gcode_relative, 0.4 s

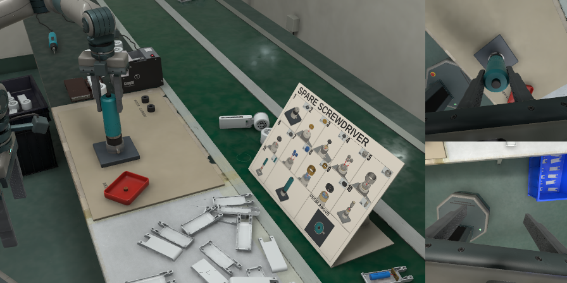R 408 -309 236, 0 0 -100, 0 -100 0, 128. L 595 195 175, 0 0 -100, 96 -27 0, 47. Base. Camera 651 -1083 897, 16 81 -56, 98 -19 0

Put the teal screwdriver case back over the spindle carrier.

T2 G91 G1 X-0.4 Y-0.1 Z-1.7 A0.0 B0.0 C0.0 S37.3
